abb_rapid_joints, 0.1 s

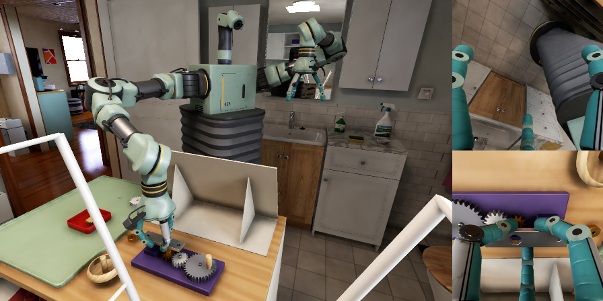R joints 91 73 -115 86 -110 77 -8, 433 -532 78, 0 0 -100, -100 2 0, 33, tips 0 -23 146, 19 8 146, -26 15 147. L joints 119 36 -85 120 -99 119 -44, 359 134 405, 0 0 -100, 0 -100 0, 142, tips 0 82 147, 71 -41 147, -71 -41 147. Torso joints 476. Base. Camera 942 -725 526, -73 59 -34, 62 78 2
T_ROB_R: MoveAbsJ [90.9,73.0,-115.1,86.2,-109.9,77.3,-7.9], vmax, fine, tool0;
T_ROB_R: g_MoveTo 33.1;
T_ROB_R: Set_thumb [0.0,-23.4,145.9];
T_ROB_R: Set_index [18.9,7.9,145.6];
T_ROB_R: Set_middle [-25.8,14.7,147.1];
T_ROB_L: MoveAbsJ [119.0,36.2,-85.0,119.9,-99.2,119.4,-43.8], vmax, fine, tool0;
T_ROB_L: g_MoveTo 142.1;
T_ROB_L: Set_thumb [0.0,82.0,146.6];
T_ROB_L: Set_index [71.1,-41.0,146.5];
T_ROB_L: Set_middle [-71.1,-41.0,146.5];
Set_torso [475.7];
Set_base [0.0,0.0,0.0];

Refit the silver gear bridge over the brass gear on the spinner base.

T_ROB_R: MoveAbsJ [90.8,72.6,-115.0,85.9,-109.8,77.2,-7.7], vmax, fine, tool0;
T_ROB_R: g_MoveTo 18.4;
T_ROB_R: Set_thumb [0.0,-21.3,145.1];
T_ROB_R: Set_index [12.9,8.9,143.6];
T_ROB_R: Set_middle [-16.4,9.5,143.5];
T_ROB_L: MoveAbsJ [119.0,36.1,-85.0,119.9,-99.2,119.4,-43.8], vmax, fine, tool0;
Set_base [-0.1,0.0,0.0];
